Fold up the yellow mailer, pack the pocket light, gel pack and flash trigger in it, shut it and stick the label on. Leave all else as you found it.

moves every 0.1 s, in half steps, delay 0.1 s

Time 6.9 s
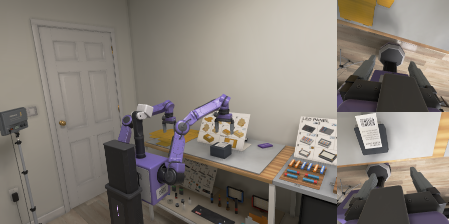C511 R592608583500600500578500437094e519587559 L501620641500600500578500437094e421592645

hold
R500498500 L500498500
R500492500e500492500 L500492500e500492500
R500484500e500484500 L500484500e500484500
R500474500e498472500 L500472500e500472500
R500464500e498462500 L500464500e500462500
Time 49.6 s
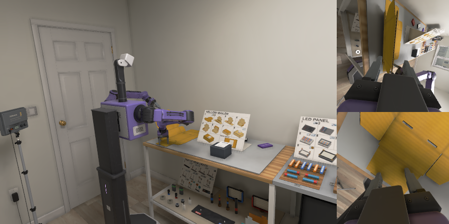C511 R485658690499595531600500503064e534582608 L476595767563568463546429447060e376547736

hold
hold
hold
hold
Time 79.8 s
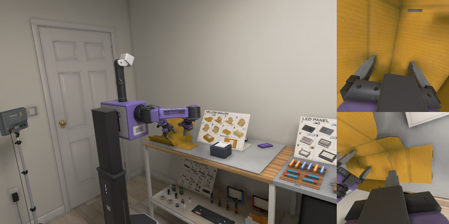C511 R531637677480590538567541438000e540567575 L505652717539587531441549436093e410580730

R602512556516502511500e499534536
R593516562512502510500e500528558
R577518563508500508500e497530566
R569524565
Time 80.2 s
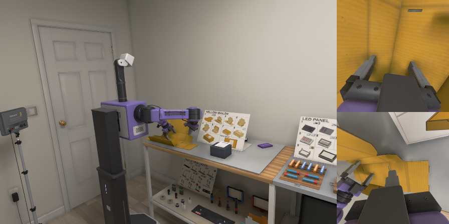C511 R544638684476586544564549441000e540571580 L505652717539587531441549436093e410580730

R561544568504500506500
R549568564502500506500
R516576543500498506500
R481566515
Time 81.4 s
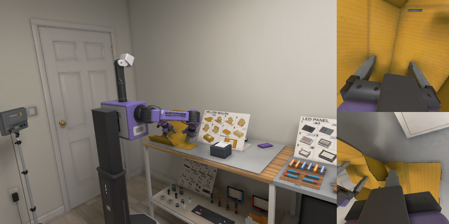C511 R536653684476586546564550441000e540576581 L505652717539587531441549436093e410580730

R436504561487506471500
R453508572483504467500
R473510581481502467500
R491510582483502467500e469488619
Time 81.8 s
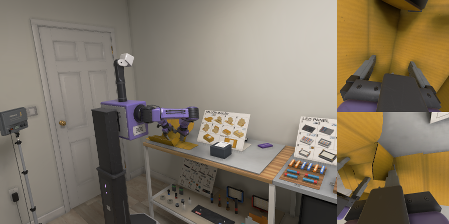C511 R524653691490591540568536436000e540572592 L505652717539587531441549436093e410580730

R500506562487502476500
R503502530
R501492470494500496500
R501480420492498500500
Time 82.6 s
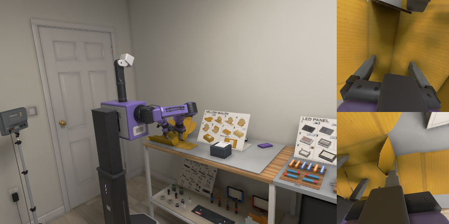C511 R524648689505596528572516433000e539565598 L505652717539587531441549436093e409580730

R504484492
hold
hold
hold
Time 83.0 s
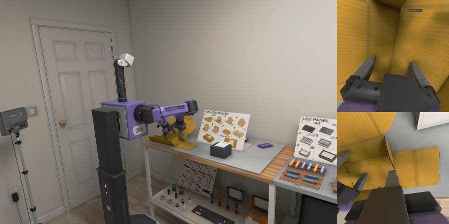C511 R525642686504597525573514433000e539562595 L505652717539587531441549436093e410580730

hold
hold
R480488509502482496510 L494496494
R461476514506464490520 L484476489500498498492
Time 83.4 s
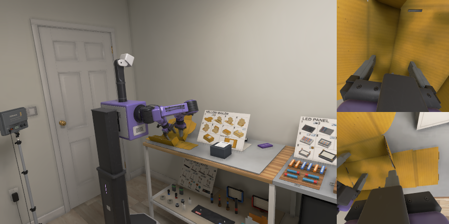C511 R525642686504597525573514433000e539562595 L505652717539587531441549436093e410580730

R447468522505446484500 L458440492492482494500
R449470524505440478510e495492520 L432404499484466493490e441454530
R459478528503438474500e493496528 L410386504474450491500e419446535
R469486529501438472511e493500530 L400388506468442491488e411448534
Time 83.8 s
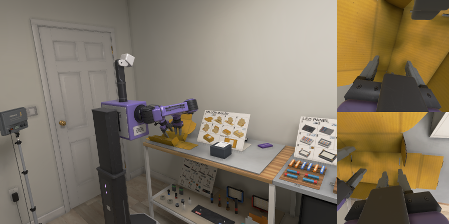C511 R518638689505596529589508456030e538560597 L498643716538587531449547428075e405576733

R481494531499438472500e491500532 L398400506464434491500
R489502532497440470510e489502536 L398412504462430494487
R495506532497440468500e489504534 L398428496460426494500
R497510530497440466510e489508534 L397442488460422496488
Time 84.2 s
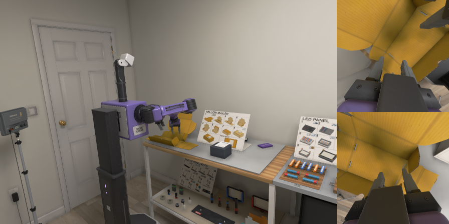C511 R514637694510595531599493488051e537560602 L483627717533591526480533408050e391568737

R501512530497440466500 L399464476460420498500
R501514530497442466511 L403482468462418500486
R501518530499442466500 L404506460466418499500
R499522528499442464510 L406530454468418499487e444500496
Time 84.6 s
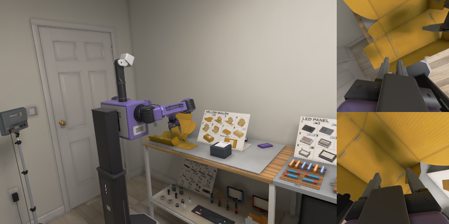C511 R514639699517593533595475520072e536561607 L467621713526595518522513403024e378563739

R497526528499442464500 L410562452474422499500e450518498
R493530528496444462512 L416594453478426499489e462538498
R485536531494444462500e491512524 L424622463486438497500e468552497
R481540529495448464500e481522537 L437634472492452496500e476560495
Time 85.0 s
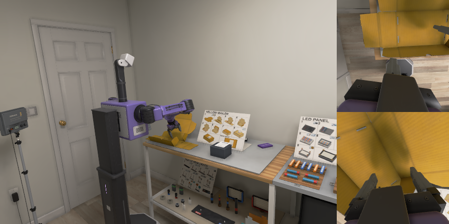C511 R514643704524589538577458549094e534562611 L453631706520597514560500420000e370564738

R483530523497462474500 L457604484496470496500
L476560489
hold
hold
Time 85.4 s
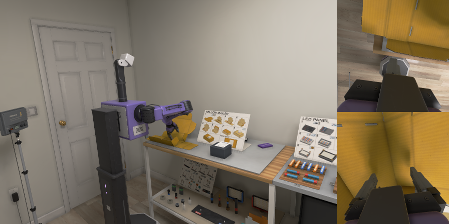C511 R511647707528586542559450563094e532565616 L447647704519597515573496432000e367572738

hold
hold
hold
hold
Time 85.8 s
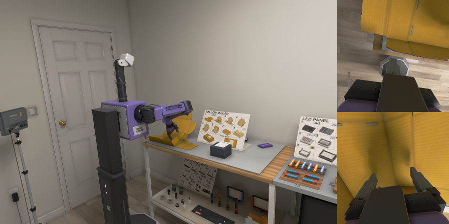C511 R512647707528586542559450563094e532565616 L446647703519597515573496432000e367572738

R500498498 L500500500
hold
hold
hold
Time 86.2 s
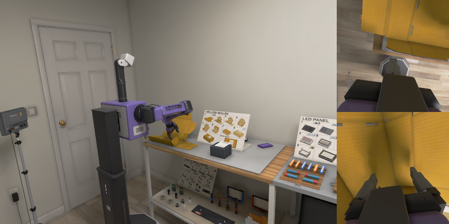C511 R512647707528586542559450563094e532565616 L446647703519597515573496432000e367572738

R515510519 L498516506502498496500
R527520537 L498532510502498494500
R530526539 L497548514502498490500
R521524529 L501550520504500488500
R511520514 L517538535507500484500
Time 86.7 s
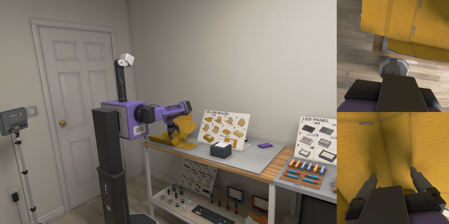C511 R515650711528586542559450563094e530567619 L446651705521596516574495432000e366574737

R504518504 L536522553509498478500
R502516500 L553508564505498478500
R500518500 L561502566495498480500e494504498
L570498561485502487500e508502502
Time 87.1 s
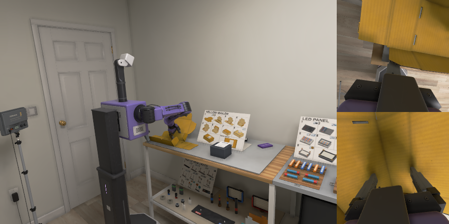C511 R516652713528586542559450563093e529568620 L450656711531593520573490433000e363576737

L580494551480502493500
L593490526474504499500
L600488498472504507500
L595490464477506517500
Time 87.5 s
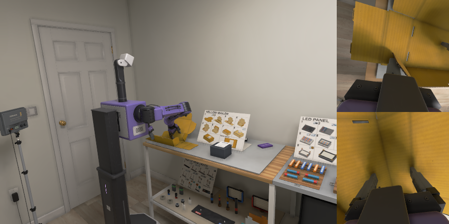C511 R516652713528586542559450564092e529568620 L462655719535593511572480433000e367576737

L580494439485506527500e626490501
L553500428491506530500e618494493
L531502431495504530500
L512504451497502522500
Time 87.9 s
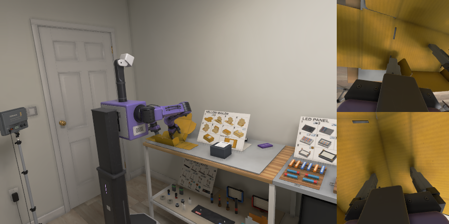C511 R516652713528587541559450564093e529568620 L475654712524597500572482433000e386574738

L503502480496502512500
L499494524492502500500
L494482560486502493500
L487466571485500487500
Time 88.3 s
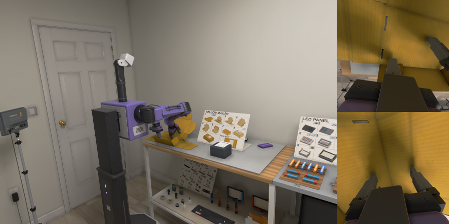C511 R516652713528587542559450564092e529568620 L476654707515599498573487433000e393574737

L480452563487500484500e418494509
L476444547489498482500
L476440543489498482500
L484448553491498480500
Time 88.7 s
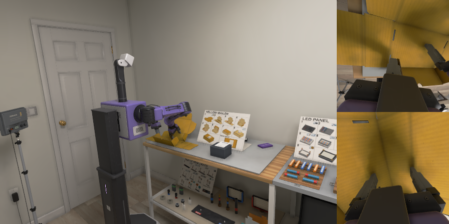C511 R516652713528587541559450564093e529568620 L473648717523597490571477434000e382573738

L493456564491498480500
L499464576491498480500
L503468584489498478500
L516478601487496476500e472516495
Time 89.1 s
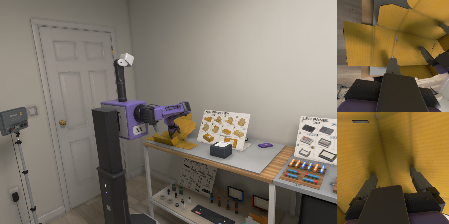C511 R516652713528587542559450564092e529568620 L471640726533593486569466436000e371571738

L529490613487496474500
L528500593
L520504557496498488500
hold
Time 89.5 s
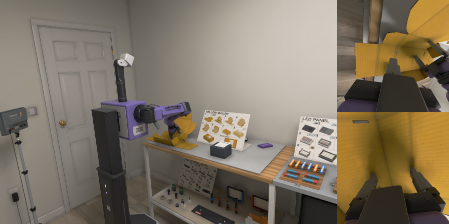C511 R516652713528587541559450564092e529568620 L474637741545587480565453440000e369574738

hold
hold
hold
hold
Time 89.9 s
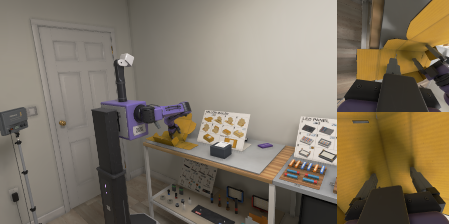C511 R516652713528587542559450564092e529568620 L475637744547586480564452440000e369574738

hold
L504502502
L504504502
hold
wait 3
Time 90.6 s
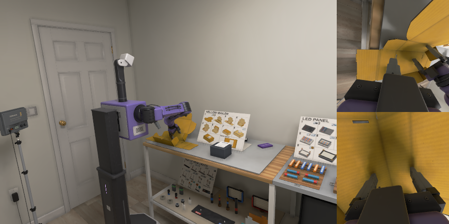C511 R516652713528587541559450564092e529568620 L476638744547586480564452440000e370575738

L521506527498500500500
L542512550496500498500
L559518572496500496500
L565524577496500496500e588528498
L567546573494500496500e598540490
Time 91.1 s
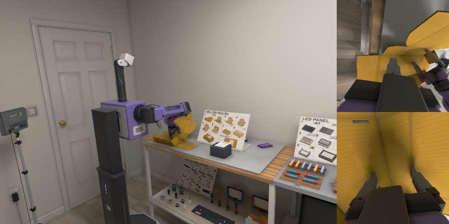C511 R516652713528587542559450564093e529568620 L481640751547585478564450441000e379577738

L564566557494502498500e601552480
L543576520494502498500e571546483
L517568483496502500500
L486544457
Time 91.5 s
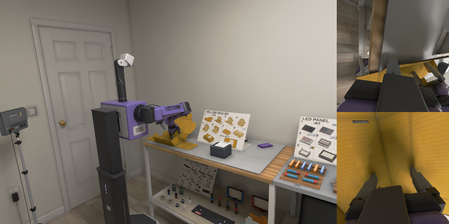C511 R516652713528587541559451564093e529568620 L490647759548584475562447442000e391583736

L462522443
L447510436
L443510428e420492507
L443510426502500502500e422494503
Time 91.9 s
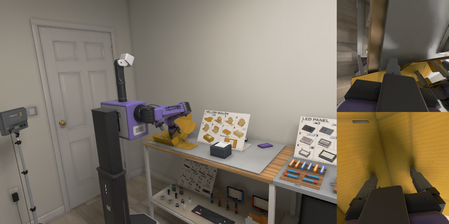C511 R516652713528587542559450564092e529568620 L486652752549584475562447443000e385583737

L449518422504500504500
L477504425510498504500
L499500420514496505500
L525500421520496509500
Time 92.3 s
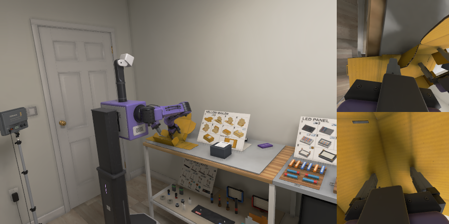C511 R516652713528587542559450564093e529568620 L478653739547585478564450441000e373580737

L547502428526494511500
L566506443529496517500e588486500
L574508457531496519500
L575510477531498521500
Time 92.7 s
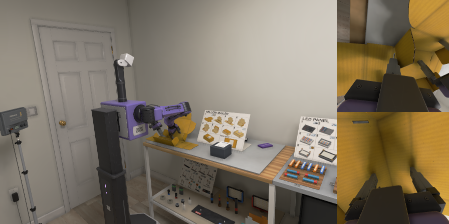C511 R516652713528587542559450564093e529568620 L483653729543590490567460438000e380578738

L568510493531498521500
L546508502523498515500
L520502503512498510500
L474494501504500508500
